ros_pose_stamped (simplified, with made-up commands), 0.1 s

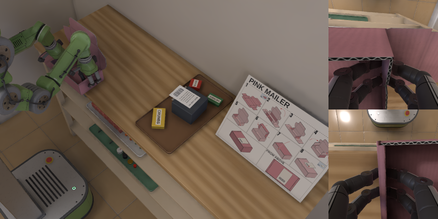R 436 -82 895, 0 0 -100, -2 100 0, 2, tips 18 -10 143, 18 9 141, -18 9 141, -18 -9 142. L 431 137 880, 28 9 -96, -4 100 8, 0, tips 19 7 143, 18 -9 142, -18 -8 146, -18 11 147. Base. Camera -73 -1092 2110, 42 43 -80, 71 -70 0
right_pose: {position: {x: 0.4357, y: -0.0819, z: 0.8949}, orientation: {x: -0.011, y: 1.000, z: -0.002, w: 0.001}}
right_gripper: {position: 0.0024}
right_thumb: {thumb_x: 0.0183, thumb_y: -0.0096, thumb_z: 0.1426}
right_index: {index_x: 0.0184, index_y: 0.0088, index_z: 0.1414}
right_middle: {middle_x: -0.0184, middle_y: 0.0091, middle_z: 0.1414}
right_ring: {ring_x: -0.0184, ring_y: -0.0092, ring_z: 0.1424}
left_pose: {position: {x: 0.4309, y: 0.1375, z: 0.8797}, orientation: {x: -0.016, y: 0.989, z: 0.043, w: 0.141}}
left_gripper: {position: 0.0000}
left_thumb: {thumb_x: 0.0185, thumb_y: 0.0068, thumb_z: 0.1433}
left_index: {index_x: 0.0184, index_y: -0.0090, index_z: 0.1424}
left_middle: {middle_x: -0.0184, middle_y: -0.0079, middle_z: 0.1457}
left_ring: {ring_x: -0.0184, ring_y: 0.0113, ring_z: 0.1467}
base: {forward: 0.0000, left: 0.0000, turn_left: 0.000}

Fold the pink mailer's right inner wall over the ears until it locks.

right_pose: {position: {x: 0.4362, y: -0.0817, z: 0.8952}, orientation: {x: -0.011, y: 1.000, z: 0.000, w: 0.000}}
right_gripper: {position: 0.0000}
right_thumb: {thumb_x: 0.0183, thumb_y: 0.0138, thumb_z: 0.1273}
right_index: {index_x: 0.0184, index_y: -0.0249, index_z: 0.1184}
right_middle: {middle_x: -0.0184, middle_y: -0.0245, middle_z: 0.1185}
right_ring: {ring_x: -0.0184, ring_y: 0.0252, ring_z: 0.1180}
left_pose: {position: {x: 0.4296, y: 0.1383, z: 0.8710}, orientation: {x: -0.015, y: 0.989, z: 0.043, w: 0.140}}
left_gripper: {position: 0.0084}
left_thumb: {thumb_x: 0.0195, thumb_y: 0.0128, thumb_z: 0.1463}
left_index: {index_x: 0.0184, index_y: -0.0115, index_z: 0.1432}
left_middle: {middle_x: -0.0184, middle_y: -0.0093, middle_z: 0.1460}
left_ring: {ring_x: -0.0184, ring_y: 0.0128, ring_z: 0.1459}
base: {forward: 0.0001, left: 0.0001, turn_left: 0.000}
